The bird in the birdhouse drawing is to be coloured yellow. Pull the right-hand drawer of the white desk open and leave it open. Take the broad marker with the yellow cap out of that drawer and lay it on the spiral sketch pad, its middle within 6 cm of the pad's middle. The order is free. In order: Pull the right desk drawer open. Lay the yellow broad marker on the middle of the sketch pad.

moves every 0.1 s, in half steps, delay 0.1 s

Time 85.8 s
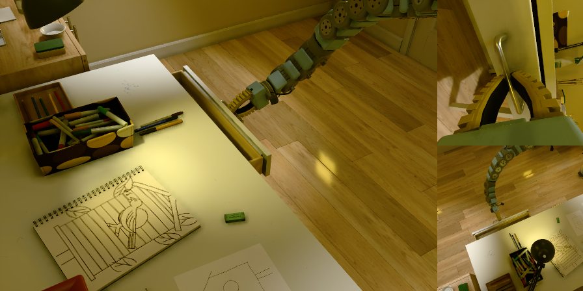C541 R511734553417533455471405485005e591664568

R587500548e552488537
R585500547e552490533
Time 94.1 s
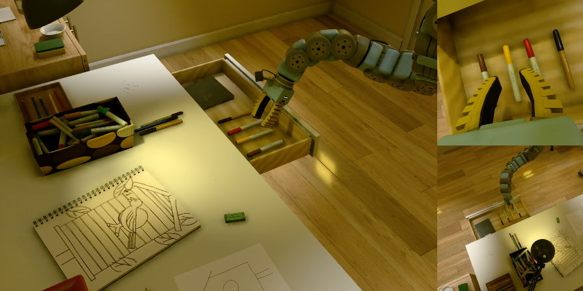C541 R531724526455587478456500590036e615676529

R488546491
R488540491
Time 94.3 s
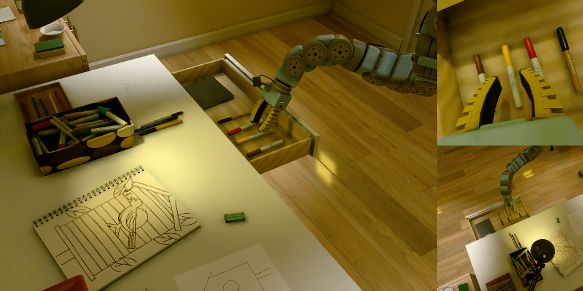C541 R529730525455587478457500590036e614678527

R491530496e493508497
R494520498
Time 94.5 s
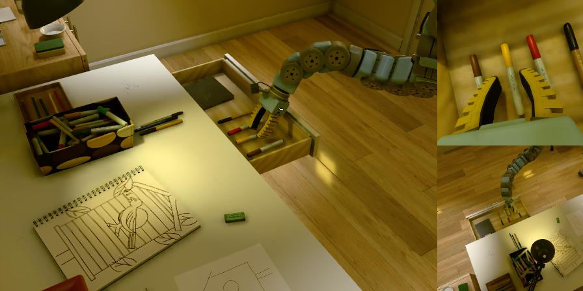C541 R528733524455587478457501590036e613679527

R496514499
hold
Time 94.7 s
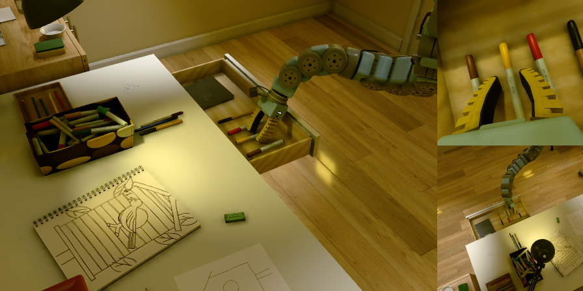C541 R527736524455587478457500590036e613680527

hold
R500502500
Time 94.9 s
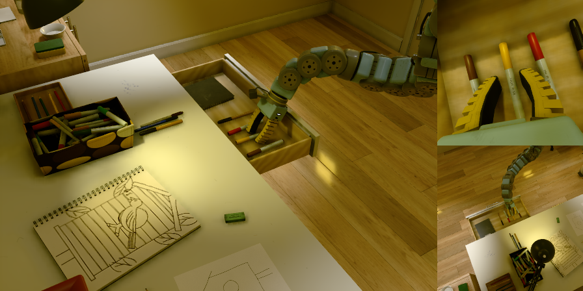C541 R527737524455587478457500590036e613680527

R500502500500500500490
R500500500500500500490
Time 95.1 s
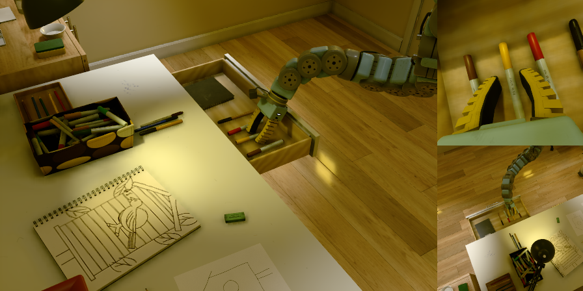C541 R527737524455587478457500590036e613680526

R500500500500500500475
hold
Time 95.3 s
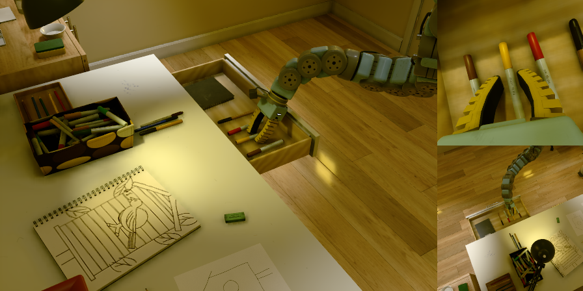C541 R527737524455587478457500590027e613680527

R500500500
hold
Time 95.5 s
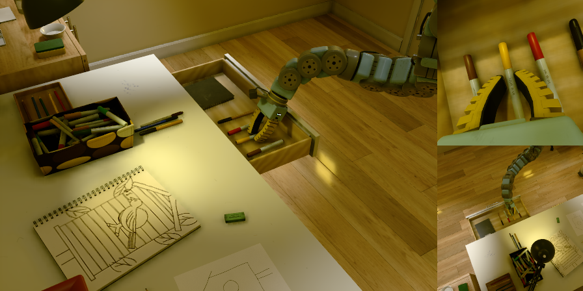C541 R527737524455587478457500590013e613680527

hold
R500484500
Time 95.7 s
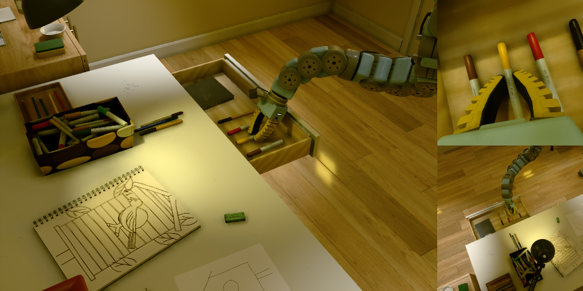C541 R527737524455587478457500590012e613680527

R500466500
R500456500
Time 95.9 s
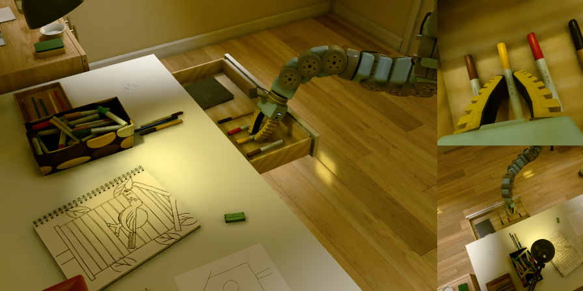C541 R527735524455587478457500590012e613680527

R500456500
R499464502
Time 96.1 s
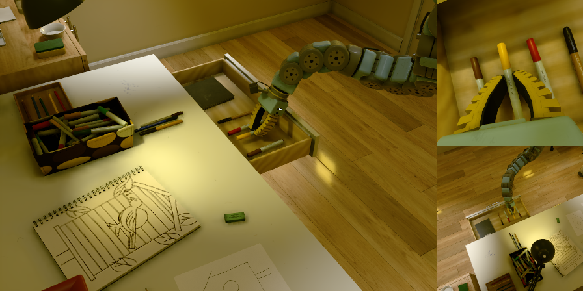C541 R527730524455587479457500590012e613678527

R500474500e498486510
R501488498
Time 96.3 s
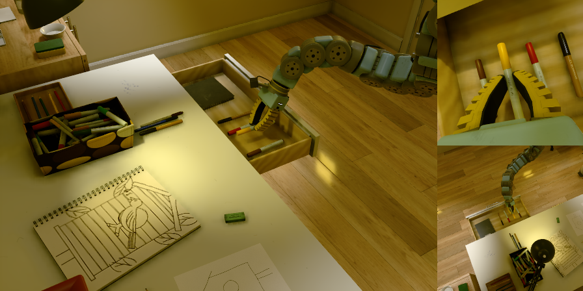C541 R527725524455587479457499590012e613675528

R500498500
hold
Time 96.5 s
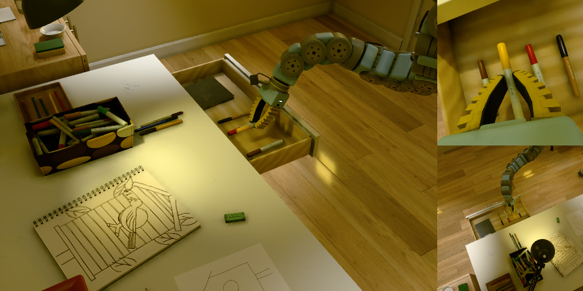C541 R527724524455587479457500590012e613675529

hold
R485478494
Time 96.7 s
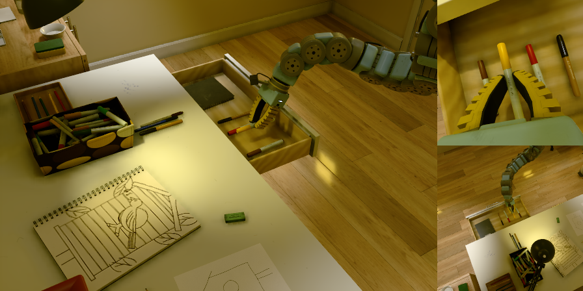C541 R527724524455587479457500590012e613675529

R466456487
R445440481
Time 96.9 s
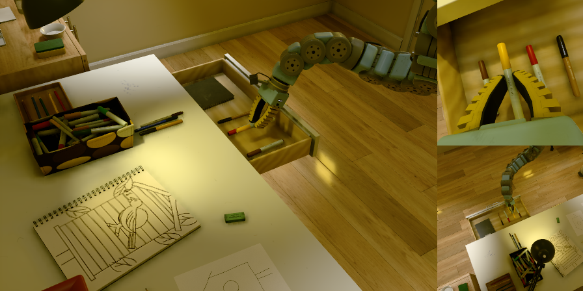C541 R526722524455587478457500590012e611675529

R432436476e424476507
R418436469e411472502
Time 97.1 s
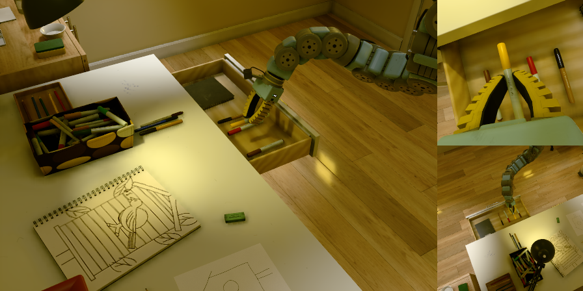C541 R521716521455587479457500590012e605673529

R416444461e407476492
R417452455e408476484
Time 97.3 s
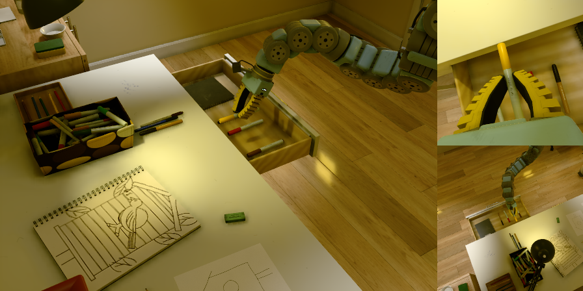C541 R512709518455587478457500590012e596670530

R417460449e411478476
R416466444e412478468
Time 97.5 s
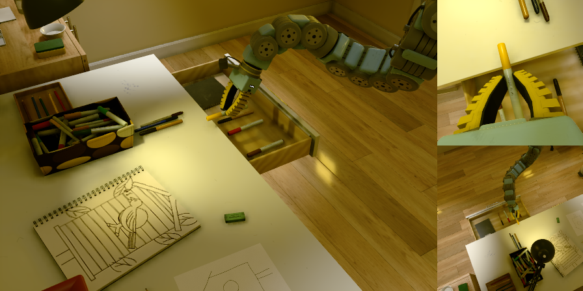C541 R500702512455587478457500590012e580666526

R418470441e414478461
R423474434e419478454
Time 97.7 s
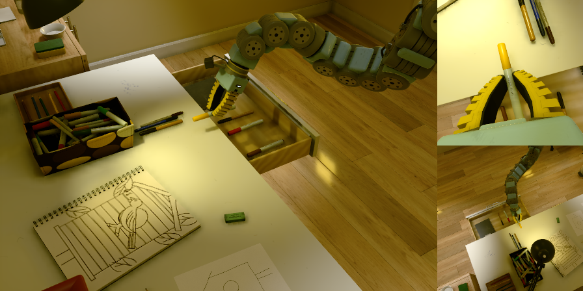C541 R493699507455587478457501590012e575665524

R424476430e423480449
R428482425e427480444
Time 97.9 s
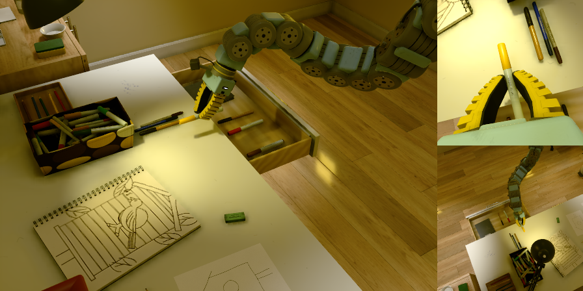C541 R484696500455587478457501590012e565662519

R429482423501498503500
R434484421
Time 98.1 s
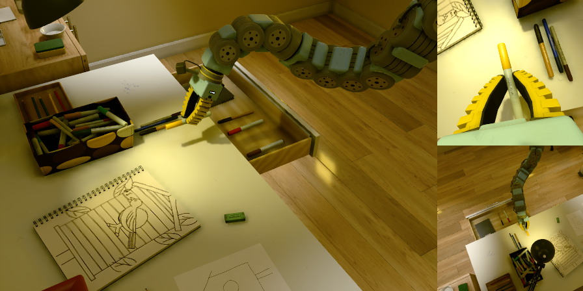C541 R473694489456587478456501590012e552659510

R438486416502498501500
R441488413502496501500
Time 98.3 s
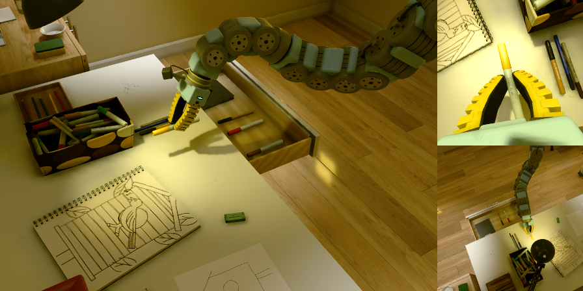C541 R468693482456587477456501590012e549658506

R444490412501496503500
R446494411
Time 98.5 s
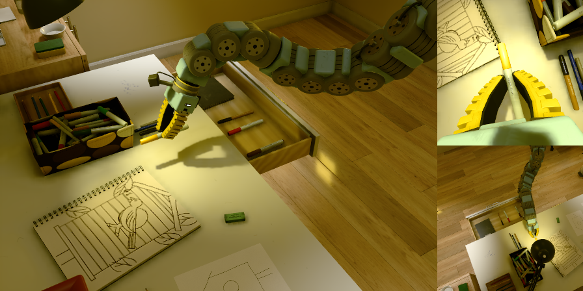C541 R461691472457587477454501589012e542655497

R450494408501498503500
R454498407
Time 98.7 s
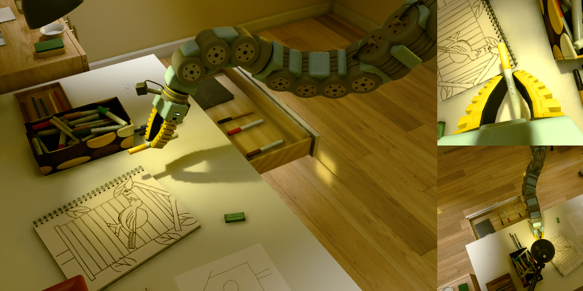C541 R455691462457587476453501588012e536653488

R457500404501498503500
R460506403501498503500
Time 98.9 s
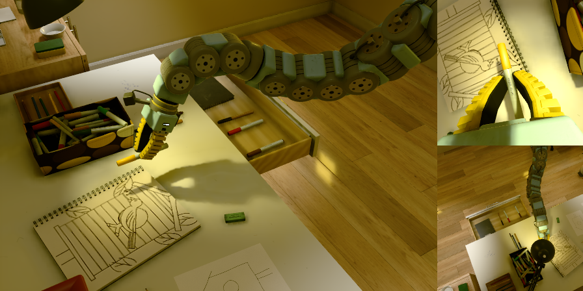C541 R448691449457587475452501588012e529649474

R464508405501498503500
R466518405501498503500
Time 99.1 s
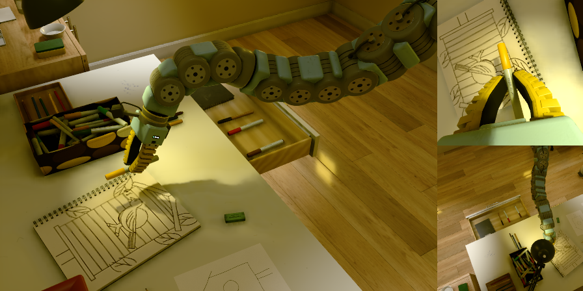C541 R445691440458587475451501587012e527647469

R471528408
R478540423e487478427
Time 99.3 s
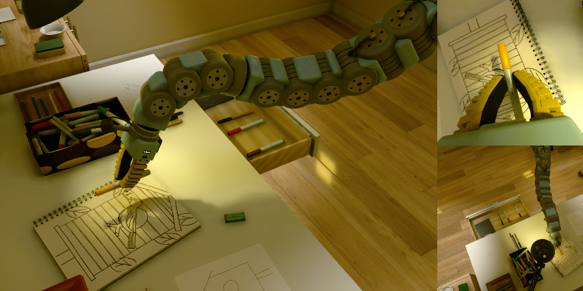C541 R441693429458587474450501586012e523644459

R485550443e490484443
R492550469e493498467
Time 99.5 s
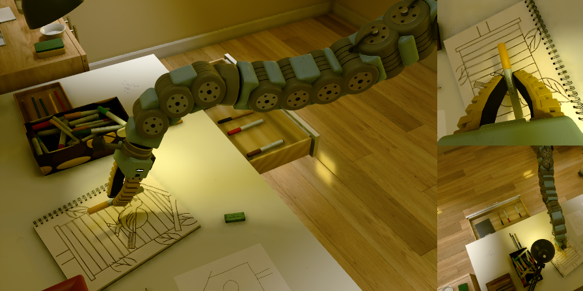C541 R438699418458587474449501586012e520639447

R495542490
R499536497
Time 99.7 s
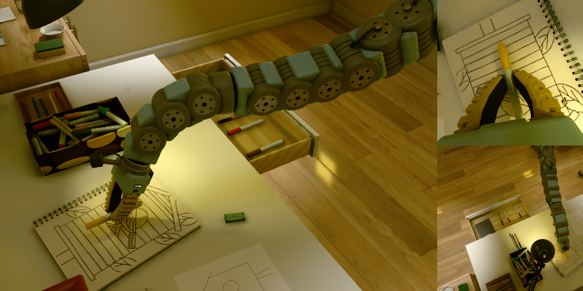C541 R437703415458587475450501586012e520639446

R499524504
R499514508
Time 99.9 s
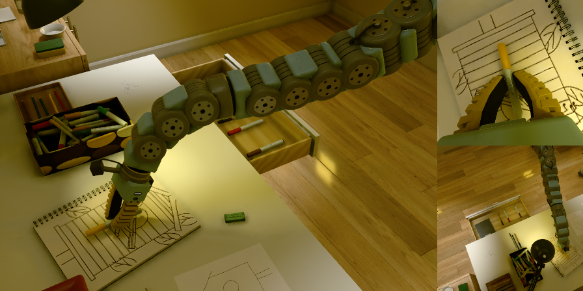C541 R437708414457587475450500586012e519639445

hold
hold
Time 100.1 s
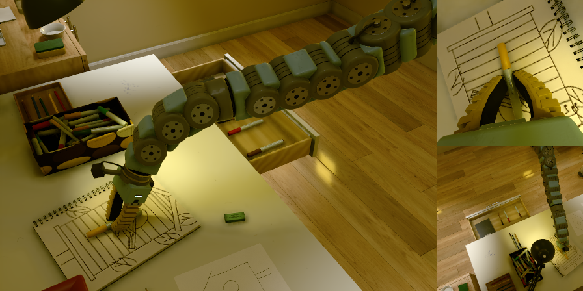C541 R437709415457587475450500587012e519639445

hold
hold
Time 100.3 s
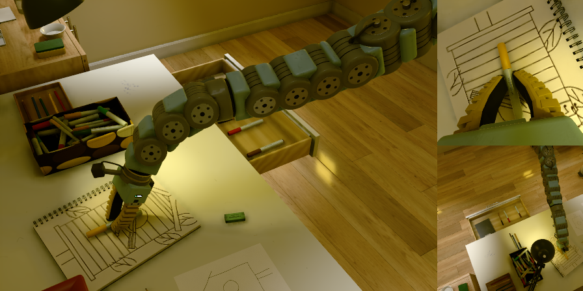C541 R437709415457587475450500587012e519639445

hold
R500500500500500500529
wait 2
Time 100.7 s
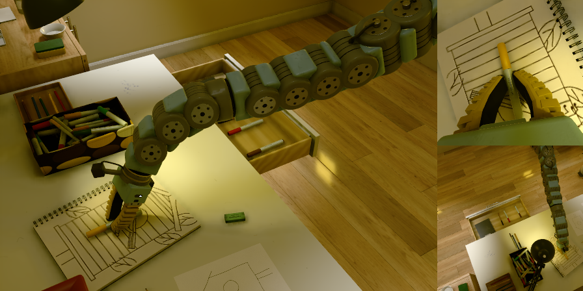C541 R437709415457587475450500587014e519639445

hold
hold
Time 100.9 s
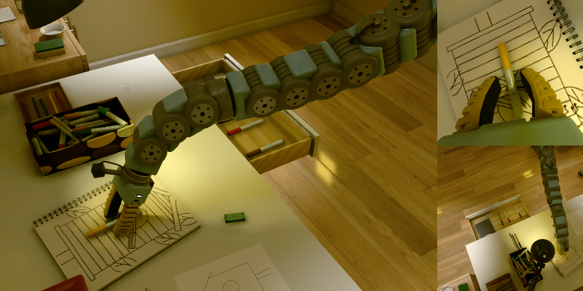C541 R437709415457587475450500587040e519639445

hold
R502490501
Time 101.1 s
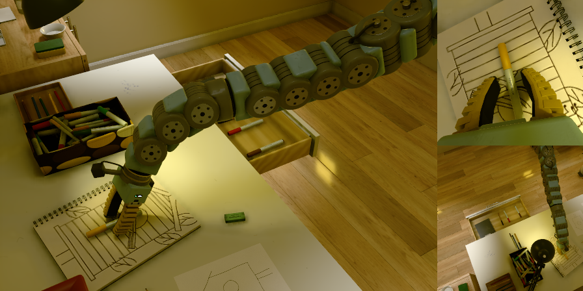C541 R437709415457587475450500587040e519639445

R504472501
R511460504
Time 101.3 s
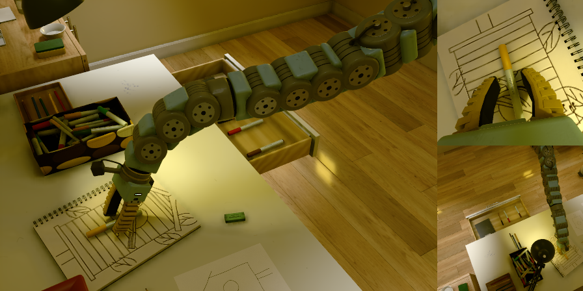C541 R437707415457587475450500587040e519639445

R519450505
R526448504
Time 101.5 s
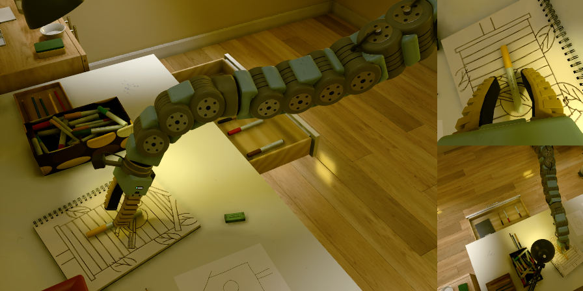C541 R439701416457587475450500587040e521641446

R535454505
R542456508
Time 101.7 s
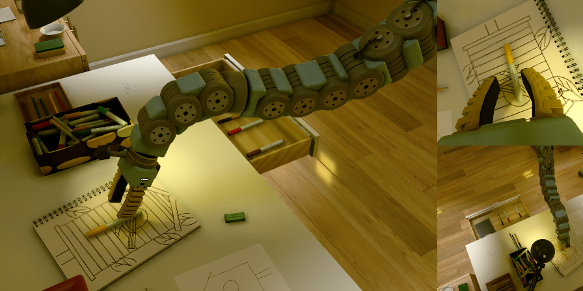C541 R442695416456586475450500587040e524644449

R550464509
R547470507
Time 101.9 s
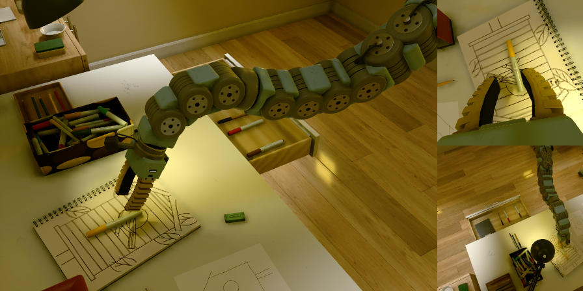C541 R448691417456586475450499587040e528646451

R540476507
R538480508e521510508
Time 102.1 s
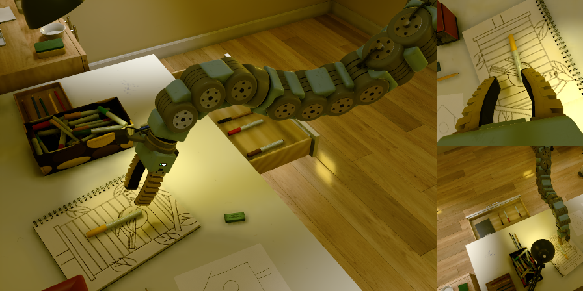C541 R453687418456586475450499587040e531648454

R531484508e517510500
R521492506e513508494
